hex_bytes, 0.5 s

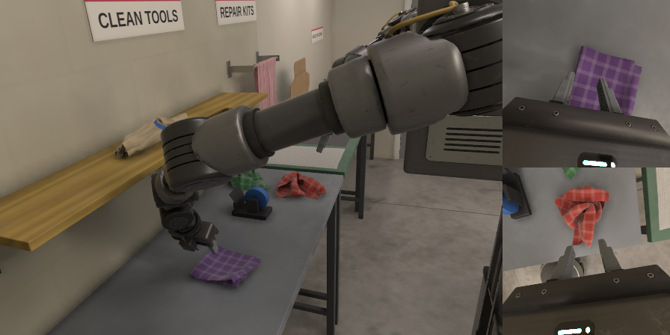R 216 455 1248, -32 94 12, 38 1 93, 42. L -165 572 845, 17 85 50, 92 4 -38, 41. Base. Camera 637, -3 38 92, 100 8 0

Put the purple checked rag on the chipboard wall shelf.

8008008008008008009DB78B79A8EA77F897829A15800800800
